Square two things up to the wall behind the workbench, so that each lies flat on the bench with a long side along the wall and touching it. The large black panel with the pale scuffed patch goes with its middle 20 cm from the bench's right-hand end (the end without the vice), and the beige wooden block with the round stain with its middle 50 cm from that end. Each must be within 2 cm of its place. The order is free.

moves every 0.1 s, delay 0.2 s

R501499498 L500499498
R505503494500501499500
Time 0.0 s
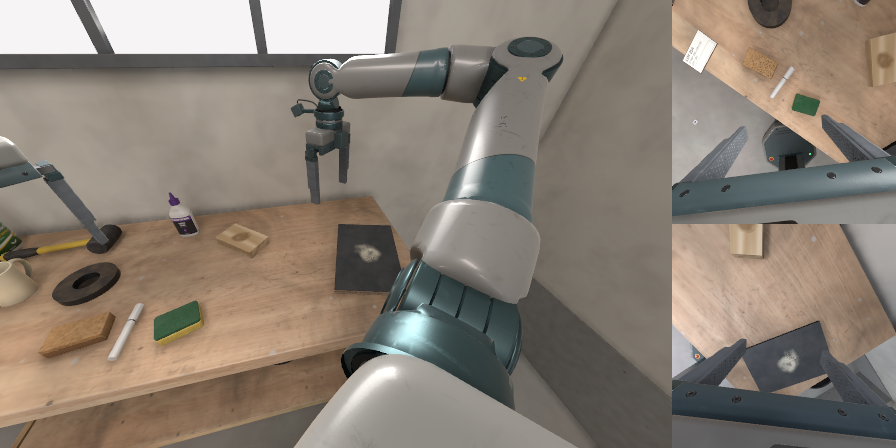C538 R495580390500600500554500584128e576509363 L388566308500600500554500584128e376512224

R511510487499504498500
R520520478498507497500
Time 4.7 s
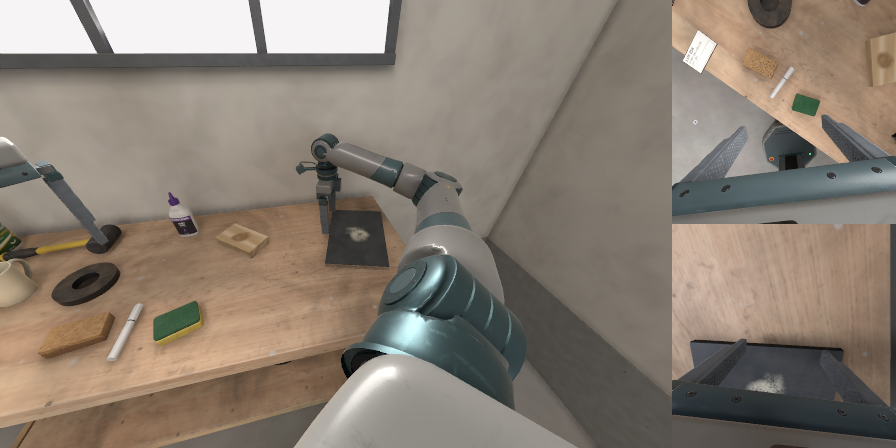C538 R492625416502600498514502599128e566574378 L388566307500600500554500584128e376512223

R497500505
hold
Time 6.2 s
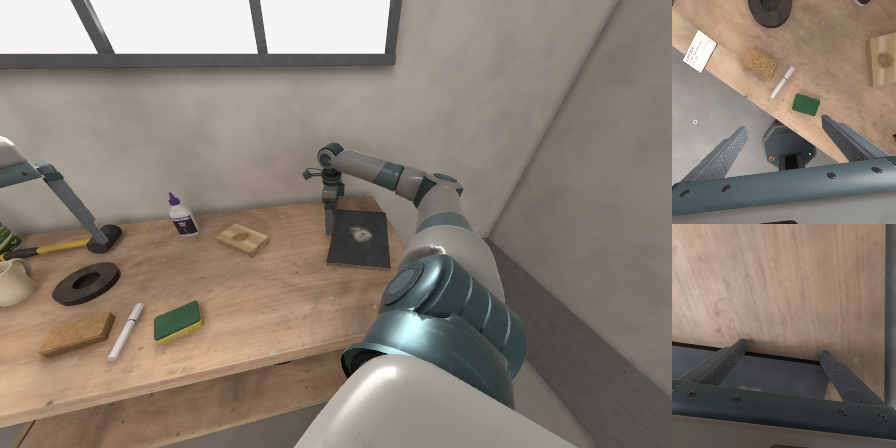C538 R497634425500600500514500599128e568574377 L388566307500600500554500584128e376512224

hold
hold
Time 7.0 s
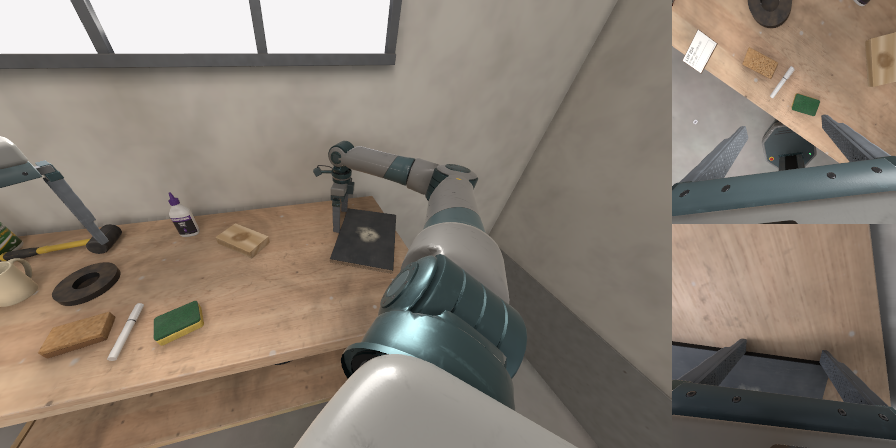C538 R503633427500600500524500597128e573568376 L388566307500600500554500584128e376512224

R510464469501516500500
R521476457501520500500
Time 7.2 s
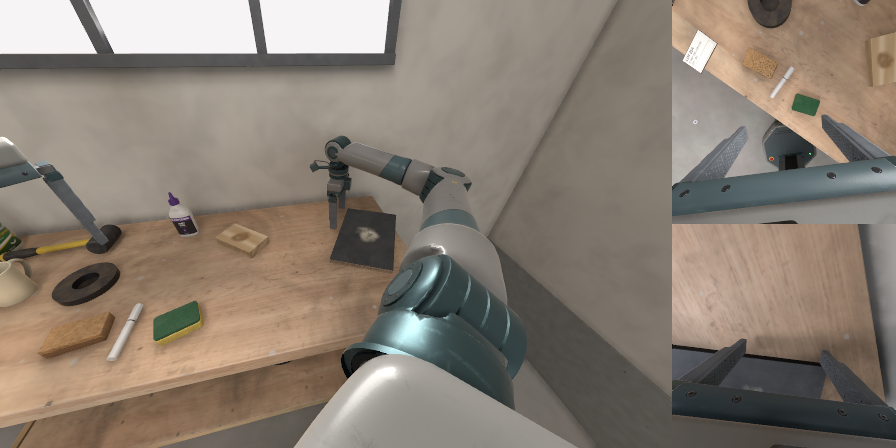C538 R501628426500600500526500597128e570571377 L388566307500600500554500584128e376512223

R528489447500523500500e539410479
R530495443499525500500e533407474
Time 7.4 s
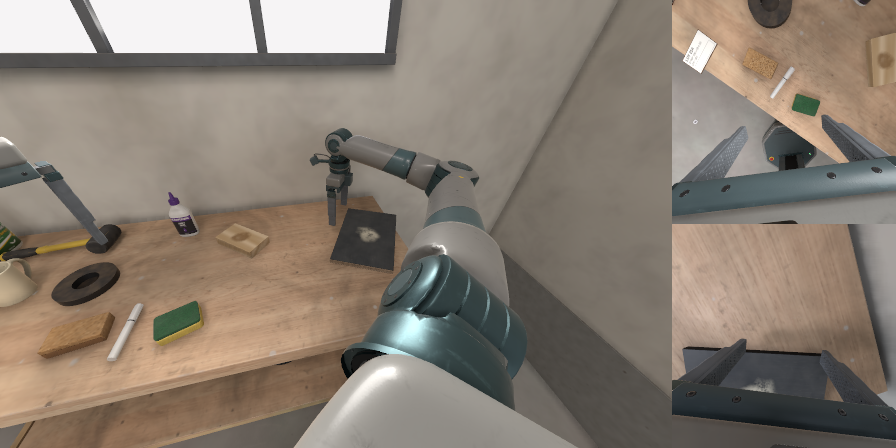C538 R502622422500600501535500594128e573566376 L388566307500600500554500584128e377512223

R531498441498527500500
R532499441498528501500
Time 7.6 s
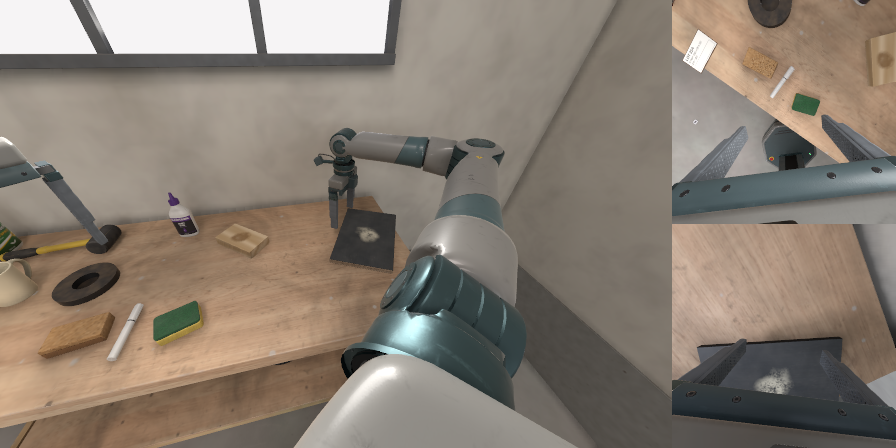C538 R506621414500600502546498589128e579552373 L388566307500600500554500584128e376512224

R533500442498528501500
R533501442499527501500
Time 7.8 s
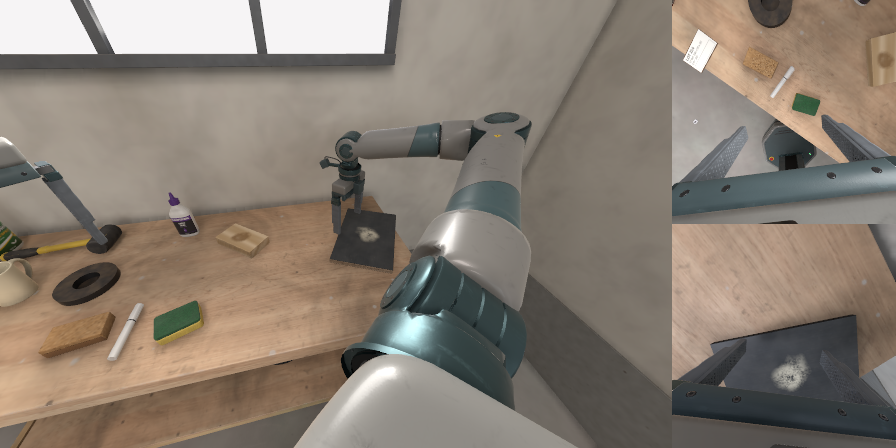C538 R511621406501600501558498581128e584538369 L387566307500600500554500584128e376512224

R533503442499527501500
R532505442499527501500
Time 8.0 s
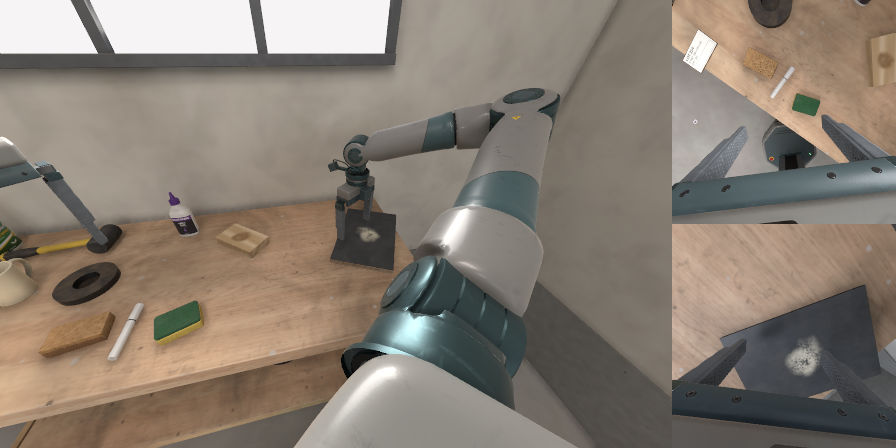C538 R516621397500600501570499572128e588527364 L388566307500600500554500584128e376512224

R532508442499527501500
R531511443499526500500
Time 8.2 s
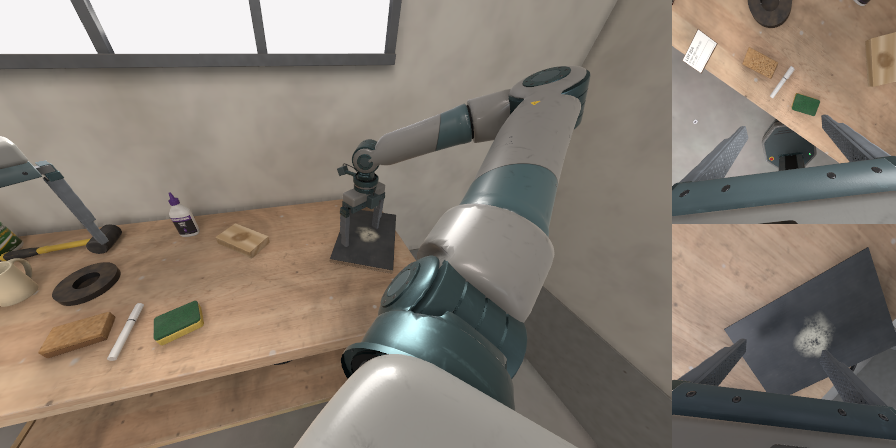C538 R521621388500600501580499561128e591519358 L388566308500600500554500584128e376512224

R527512449499523500500
R523511458499519500500
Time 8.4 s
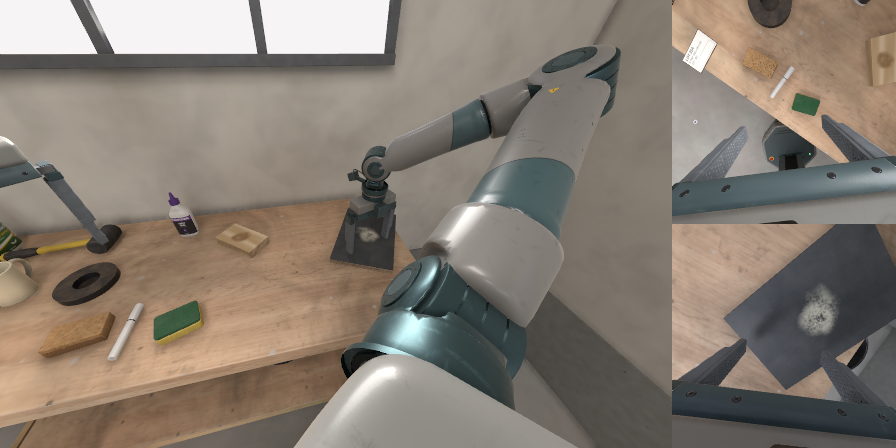C538 R526623380500600501588500548128e593513353 L388566308500600500554500584128e376512224

R515507472499513500500
hold
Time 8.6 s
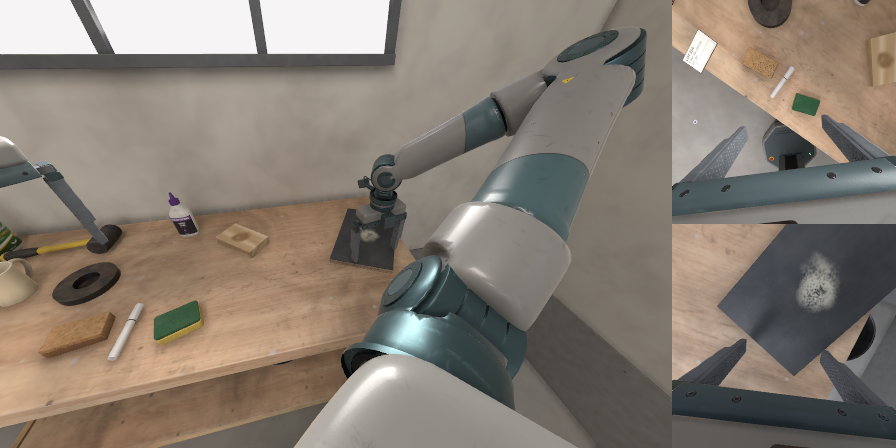C538 R530625372500600501593500537128e595508349 L388566308500600500554500584128e376512224

hold
R501500497
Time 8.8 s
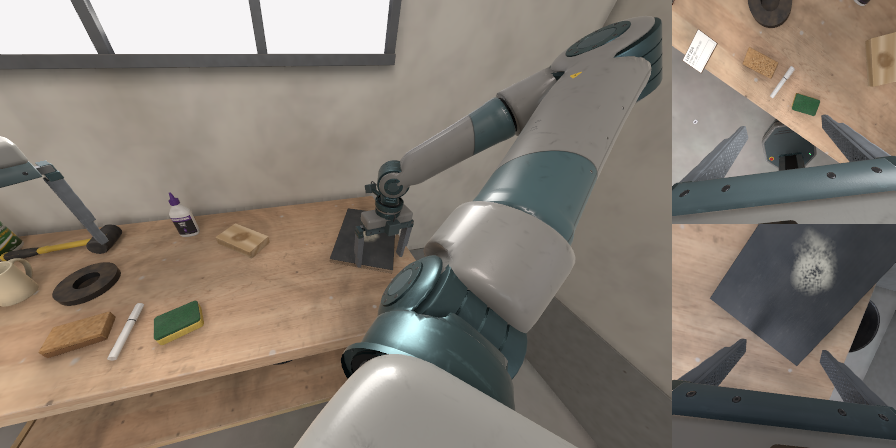C538 R533626368500600501595500530128e596506346 L388566308500600500554500584128e376512224

hold
hold
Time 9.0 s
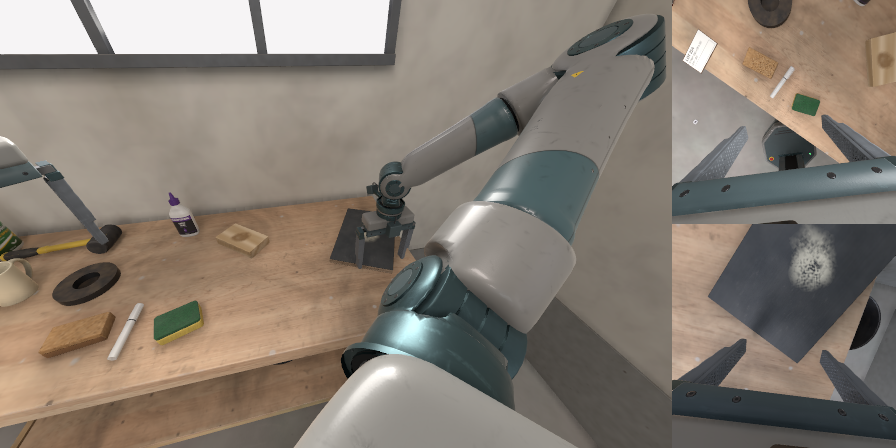C538 R533627367500600500596500528128e596506346 L387566308500600500554500584128e376512224

R501507497
R501515498500501500500
R499520502
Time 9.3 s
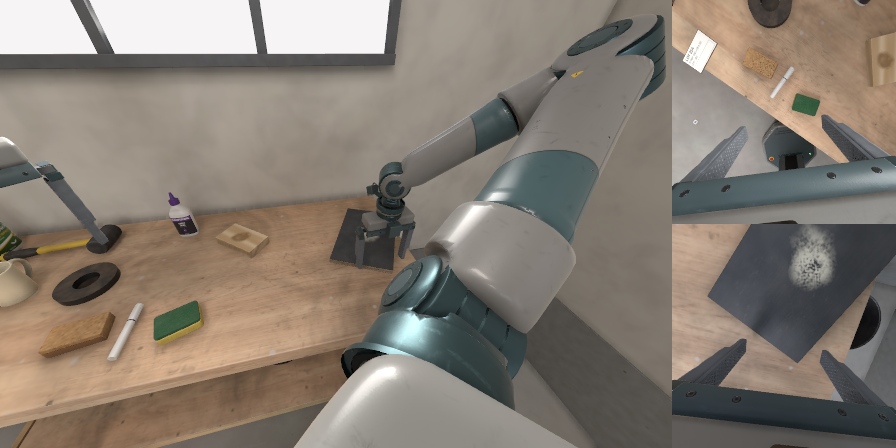C538 R533627367500600500596500528128e596506346 L388566308500600500554500584128e376512224

R497519508
R490513509500503500500
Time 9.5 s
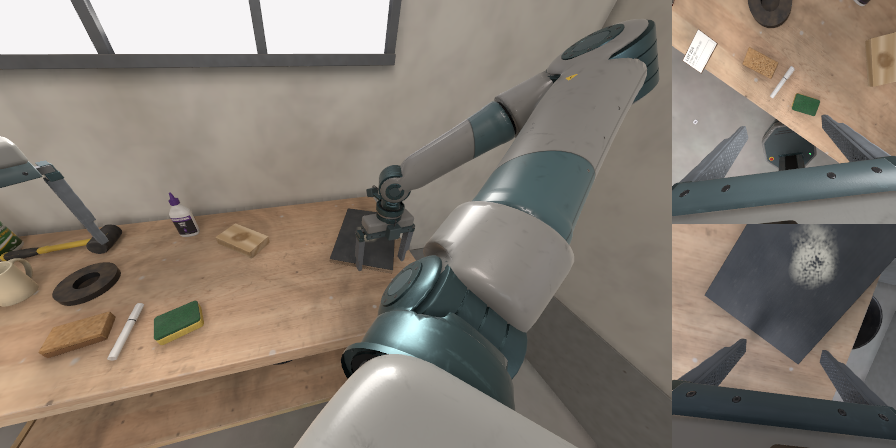C538 R533629367500600500596500528128e596507347 L388566308500600500554500584128e376512224

R483507508500505500500
R473502506501508500500
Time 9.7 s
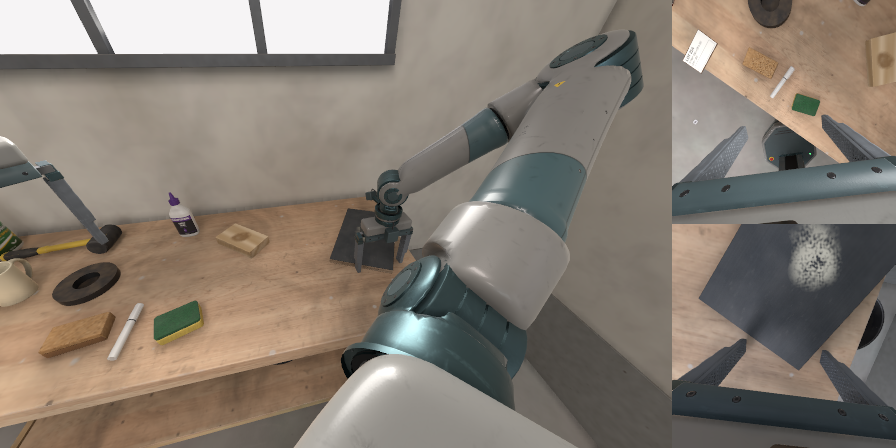C538 R533633368500600500596500527128e595509349 L387566308500600500554500584128e376512224

R464500506501510501500
R456499507500513501500
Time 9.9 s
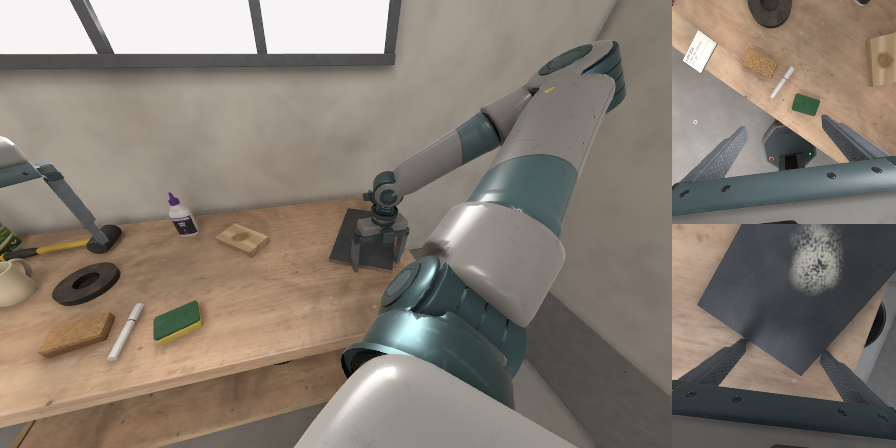C538 R530634369500600500597500524128e594512352 L388566308500600500554500584128e376512224

R452499509500515501500e485549532
R450499511500516501500
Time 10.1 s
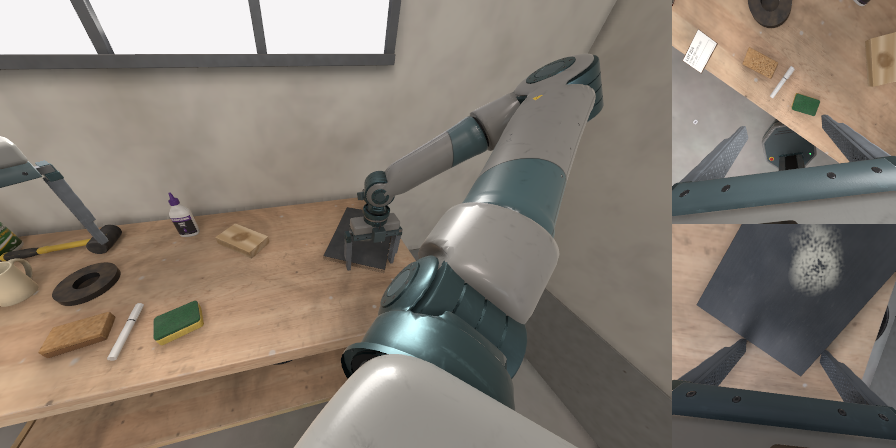C538 R524634371501600500598499519128e592515356 L387566308500600500554500584128e376512224

R449499514501516501500
R450499517501516501500
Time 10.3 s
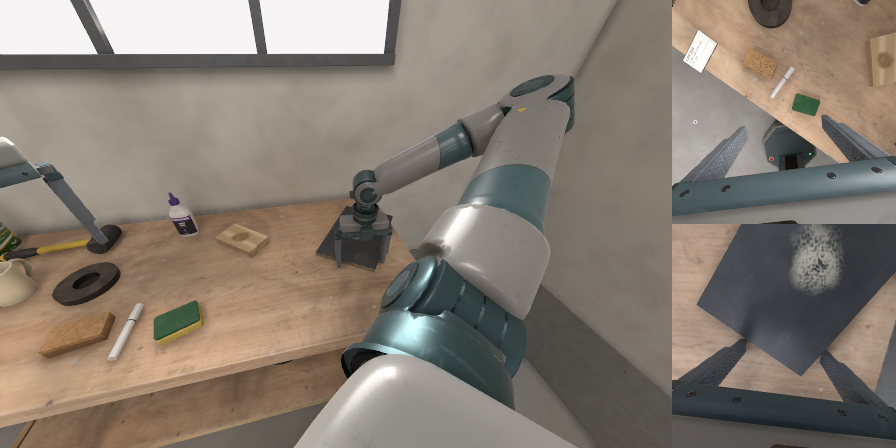C538 R517634372501600499599499510128e590522360 L387566308500600500554500584128e376512224

R451498519501516501500
R452498522501516501500
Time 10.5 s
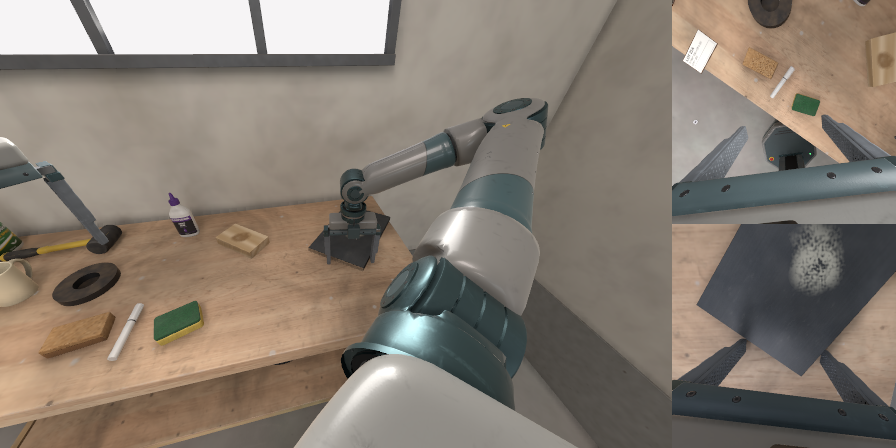C538 R509634374500600500600500501128e587531365 L387566308500600500554500584128e376512224

R453499525501516501500
R456499528500517500500
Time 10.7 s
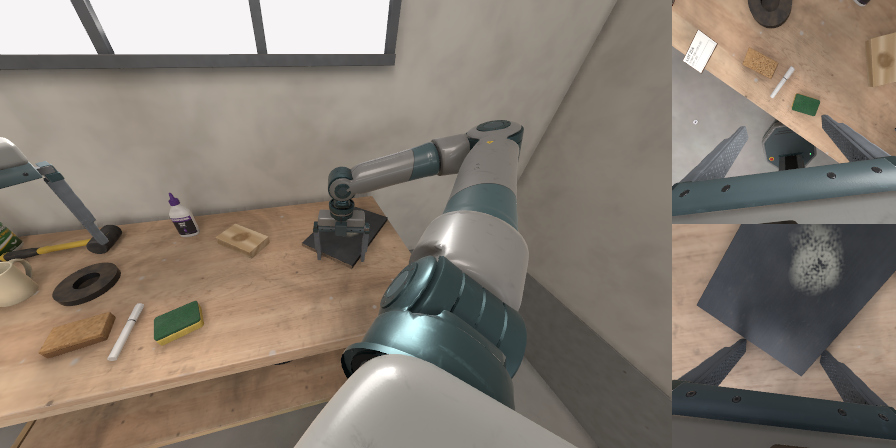C538 R501634378500600500600500492128e584542370 L388566308500600500554500584128e376512224

R458499530500517500500
R460499533501517500500
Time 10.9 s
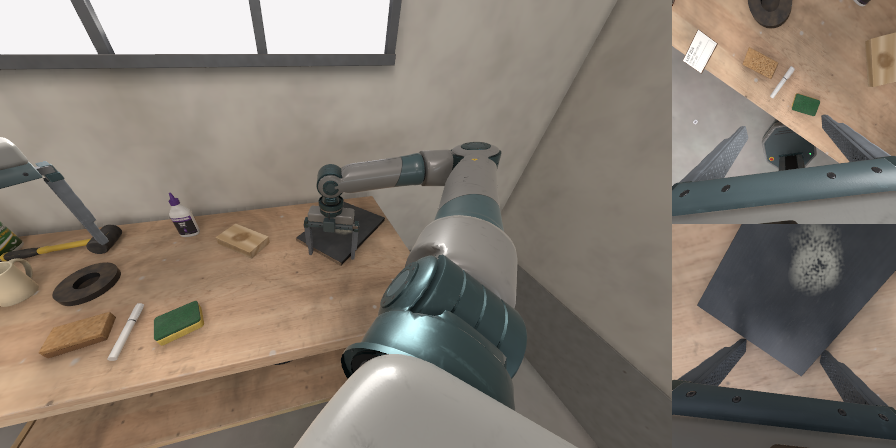C538 R494634382500600500599500483128e580554374 L388566308500600500554500584128e376512224

R461499535501516500500
R464499538502516500500
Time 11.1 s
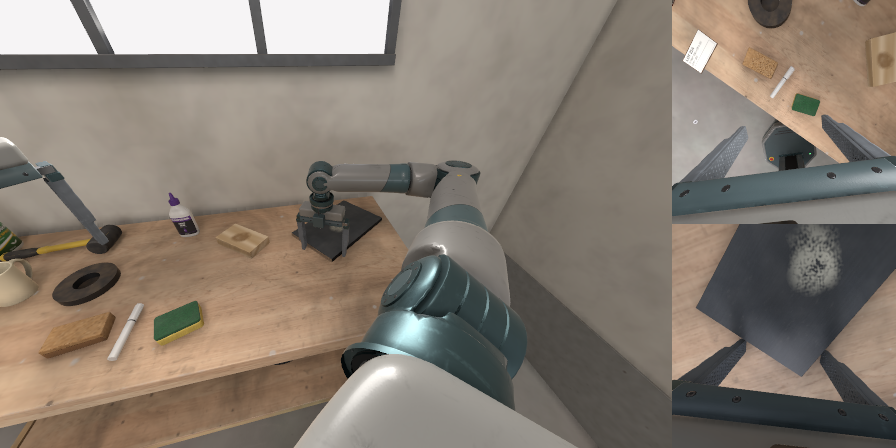C538 R488634387500600499597499474128e573566376 L388566308500600500554500584128e376512224

R466499540501516500500
R469499542501517501500
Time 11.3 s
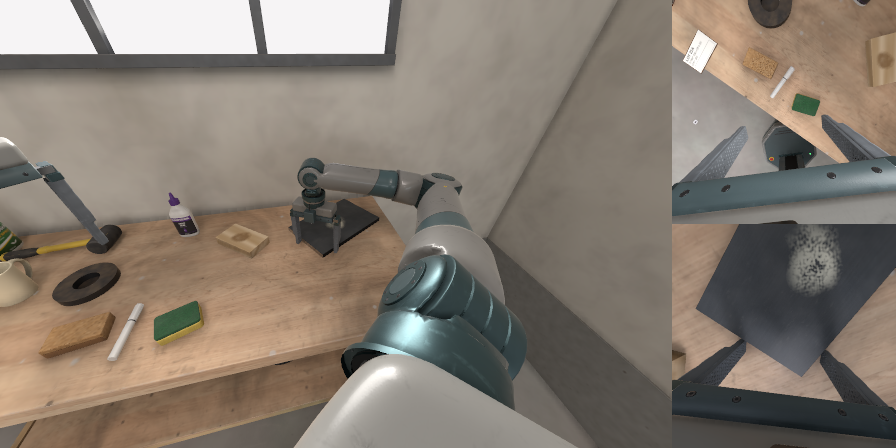C538 R482634392501600499594499465128e566575378 L388566307500600500554500584128e376512224

R472499543501517501500
R477499540502515500500
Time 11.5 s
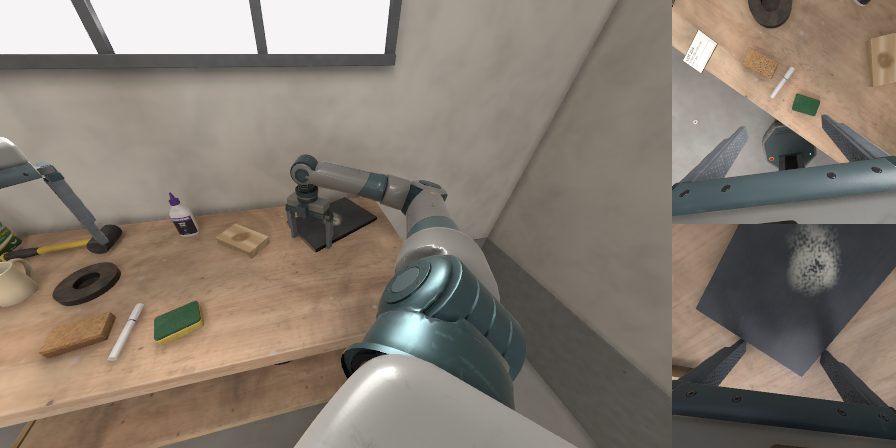C538 R476634399500600499590499457128e559581379 L388566307500600500554500584128e376512224

R482499538502514500500e468503506
R490499535502514500500e477495506
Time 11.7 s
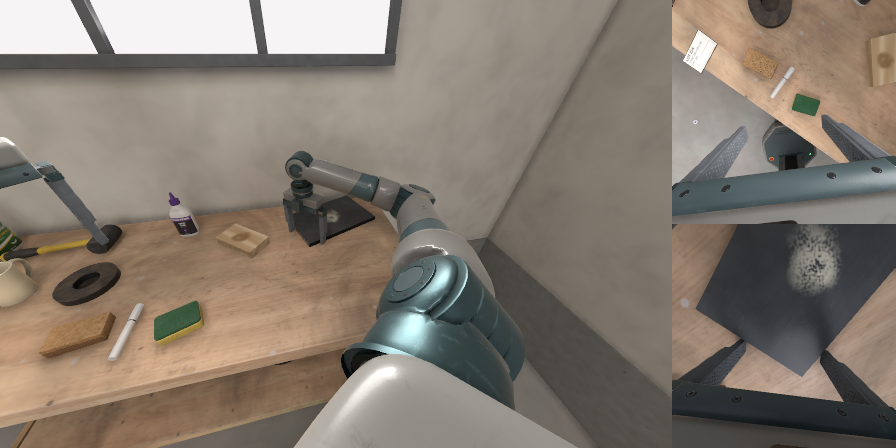C538 R472634406500600499586499448128e553584380 L388566307500600500554500584128e376512224

R498498535501514500500e485492505
R503498535501513500500
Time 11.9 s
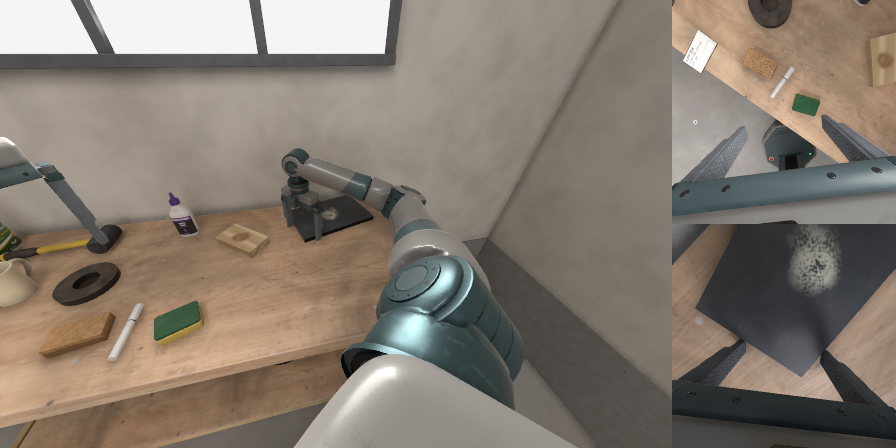C538 R469634411500600499582499442128e547586381 L388566307500600500554500584128e377512224

R505498534502512500500
R505499531502510500500
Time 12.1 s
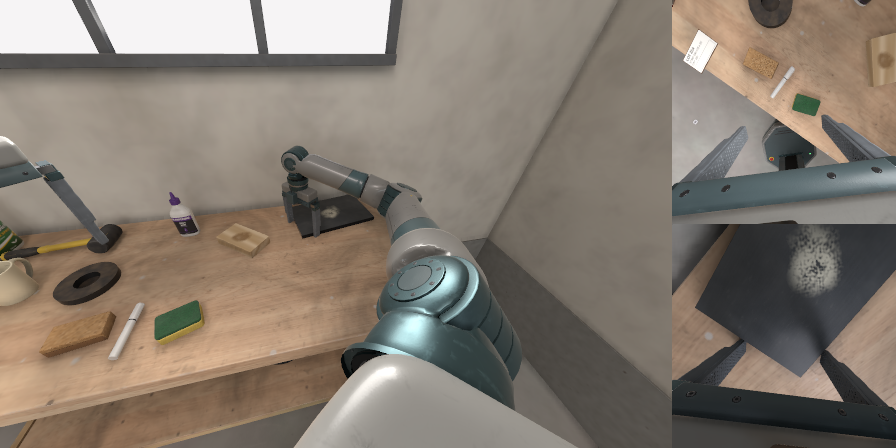C538 R469634417500600499577499436128e544584382 L388566308500600500554500584128e377512224

R504499526502507500500
R505499519
